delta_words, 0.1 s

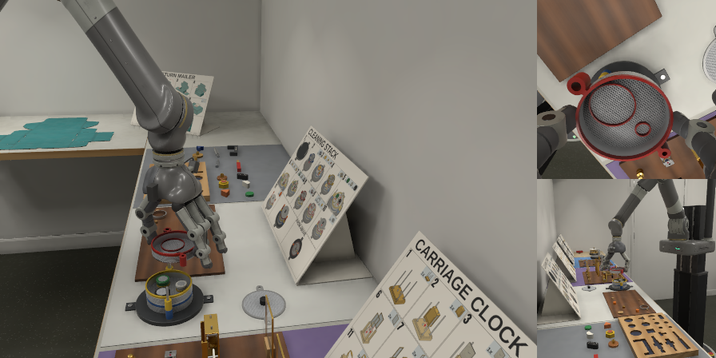R -186 473 794, 1 100 1, 91 0 -41, 90, tips 0 -60 176, 30 94 176, 0 53 178, -30 95 176. Base. Camera 613, 1 38 92, 100 -2 0

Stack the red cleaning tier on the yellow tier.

R left 11 down 6 near 22 cw 13 close 15t500509500i500500500m500487499r500500500 B500500500
